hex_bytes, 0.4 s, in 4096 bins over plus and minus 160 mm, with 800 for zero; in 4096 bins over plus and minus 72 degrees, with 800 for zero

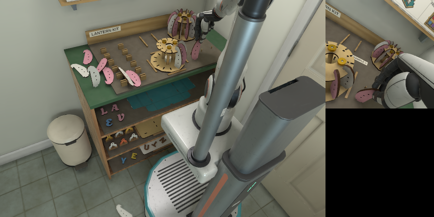R 254 683 1121, 0 100 0, -31 0 95, 2, tips 21 54 177, 34 77 178, 9 78 178, -14 57 93, -30 56 83. Base. Camera 1699, 5 75 65, 100 -7 0

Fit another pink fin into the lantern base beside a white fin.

7FF8047A1800800800FFF8078497DF7F87D47F27FB7D37E78027FE7C580880F7D1800800800
